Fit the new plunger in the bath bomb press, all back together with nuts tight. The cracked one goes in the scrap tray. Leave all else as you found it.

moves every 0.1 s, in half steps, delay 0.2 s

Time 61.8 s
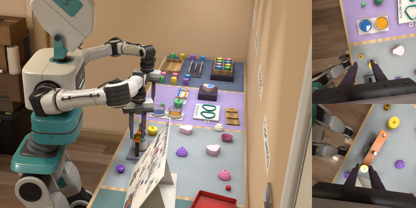C525 R492738674500600500600500497037e475655602 L501731747501600500598499481050e457678807

R500498500500612500500
R500500500500612500500e494478506
R500500500500614500500
R500500500500614498500
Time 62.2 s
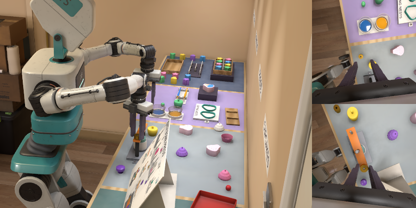C525 R492738674500600500564500423037e474650603 L501731747501600500598499481050e457678807

R500500500500612500500
R500500500500612500500e492474512
R500500500500612500500
R498500500500612500500
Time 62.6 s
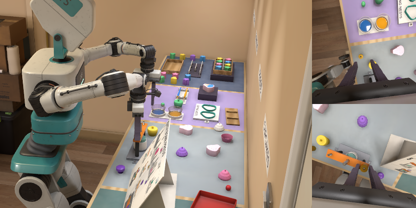C525 R492738674500600500483500401037e472645605 L501731747501600500598499481050e457678807

R500500500500612500500
R502500500500604500463
R500500500500564500500
R500498500500522500500
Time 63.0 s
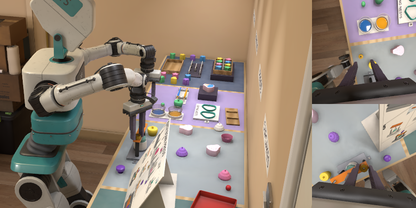C525 R492738674500600500415500448037e471640608 L501731747501600500598499481050e457678807

hold
R500500500
hold
R500500500500492500500
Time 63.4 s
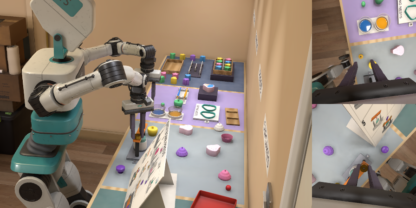C525 R492738674500600500406500465027e470640608 L501731747501600500598499481050e457678807

R500500500500454500500
R500500500500412500500
R500500500500394500500e508520492
R500500500500392500500
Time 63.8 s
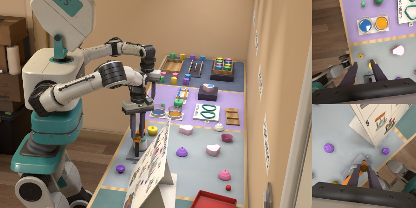C525 R492738674500600500418500443027e471642607 L501731747501600500598499481050e457678807

R500500500500390500500
R500500500500390500500
R500500500500390500500
R500500500500390500500
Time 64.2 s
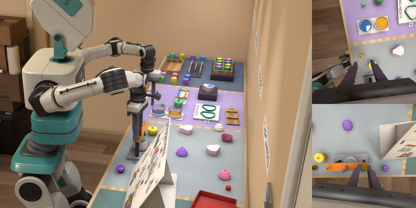C525 R492738674500600500487500401027e473647604 L501731747501600500598499481050e457678807

R500500500500390500500e504516496
R500500500500390500500
R500500500500392500500
R500500500500392500500
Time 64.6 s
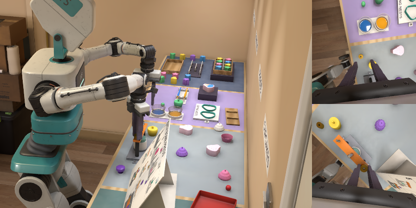C525 R492737674500600500565500424027e474652603 L501731747501600500598499481050e457678807

R500500502500390500500
R500500502500390500500e504512498
R500500502500390500500
R498500500500390500500
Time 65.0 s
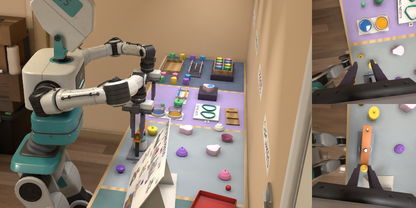C525 R492737673500600500600500496027e475656602 L501731747501600500598499481050e457678807

R498500500500390500500
R498500500500390500500e502512498
R498500502500390500500
R498500502500390500500
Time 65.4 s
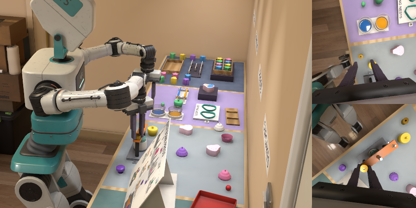C525 R492737673500600500570500572027e476659601 L501731747501600500598499481050e457678807

R498500500500390502500
R498498500500390502500e502508502
R498498500500390500500
R498496500500390500500
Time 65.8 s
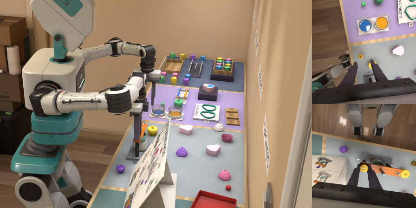C525 R492737674500600500494500600027e476662600 L501731747501600500598499481050e457678807

R500496500500390500500
R500498500500398500500
R500498500500438500500
R500498500500478500500
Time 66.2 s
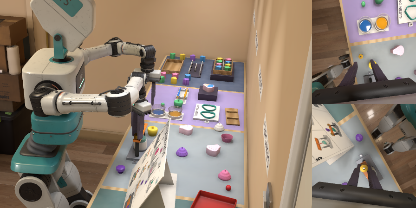C525 R492737674500600500422500563027e477664600 L501731747501600500598499481050e457678807

R500500500e500492506
hold
hold
R500486500
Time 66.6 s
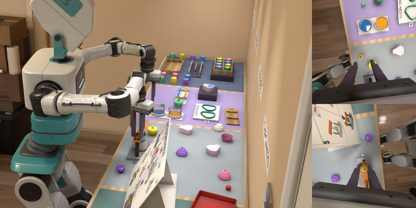C525 R492737674500600500412500547027e476664600 L501731747501600500598499481050e457678807

R500470500 L500500496
R500460500 L498498484
R500456498498504500500 L495494466
R496456490498518500500 L494490438
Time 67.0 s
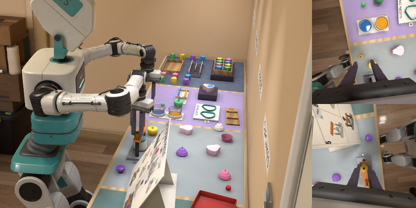C525 R492733674500600500412500547027e476661600 L501731746501600500598499481050e458678806

R491464478500536500500 L491486412
R485486460502566500500 L489482392
R478510447500590502500e472488449 L488480380e567484414
R476520441500600502500 L488480376e557460410
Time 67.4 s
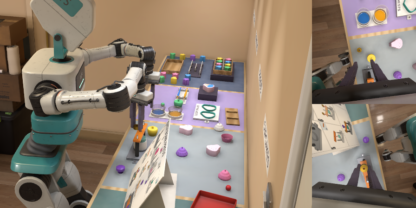C525 R490724670501600500423500564027e473657595 L499728731501600500598500481050e469677795

R476520441500604500500 L488482380e547454409
R476520441500604500500 L489482390
R474522441500604502500 L489484402
R476520441500604502500 L494488428
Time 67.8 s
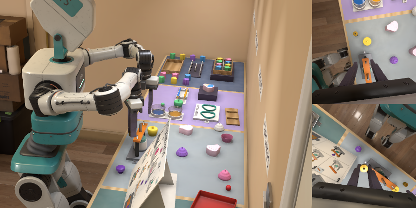C525 R485728657501600500490500599027e465656583 L496724704501600501598500481050e481669773

R476520441498604500500 L495494454498500500500
R476520441498604500500e455504451 L497496478
R474520441500604500500e451504455
R476520441500604500500e449512456
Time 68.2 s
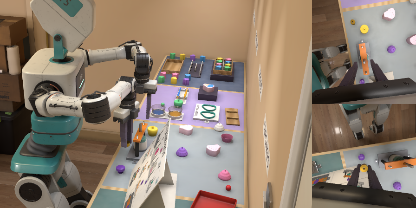C525 R480733644500600500564500577027e456658571 L495722690500600501598500481050e484668763

R476522443500602502500e447518456
R478528447500592502500e451520463
R481536455498578500500
R489550474498546500500
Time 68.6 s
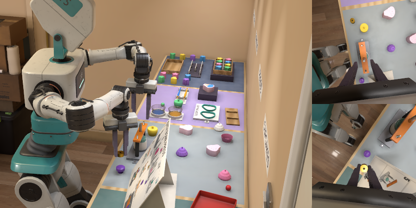C525 R474738631500600501599500510027e444662561 L495722690500600500598500481050e483668763

R496562492500516500500
R500566500
R500560500
R500548500
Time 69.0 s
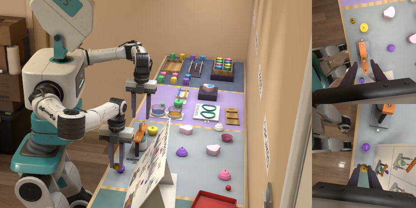C525 R472750626500600500598500481027e443668559 L495722690500600500598500481050e483668763

R500538500
R500520500
hold
R500500500
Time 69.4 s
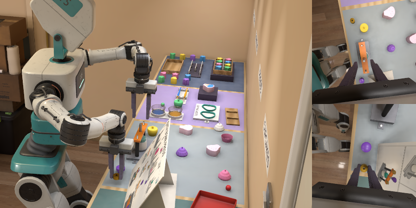C525 R472760626500600500598500481027e444671560 L495722690500600500598500481050e483668763

hold
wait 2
R500506500e504498504 L500514500
R500516500e506498504 L500528500
R502518500 L500538500
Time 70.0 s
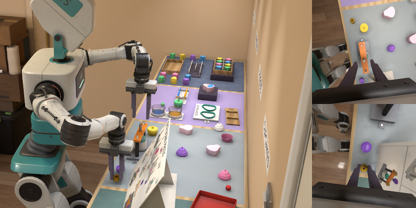C525 R472761626500600500598500481027e445671560 L495722690500600500598500481050e484669763

R500514500 L500544500
R500508500 L500546500
L500542500
R500500500 L500538500
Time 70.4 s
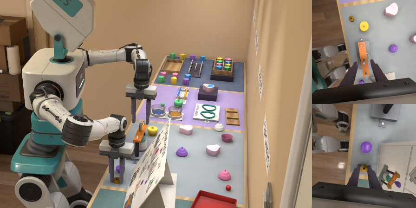C525 R472764626500600500598500481027e446672561 L495731690500600500598500481050e484674764

L500534500
L500528500
L500520500
L500510500
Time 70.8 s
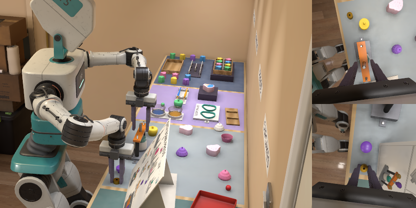C525 R473764626500600500598500481027e446672561 L495739690500600500598500481050e484678764

hold
hold
R500500500500500500519 L500500500500500500460
L500500500500500500460
L500500500500500500460
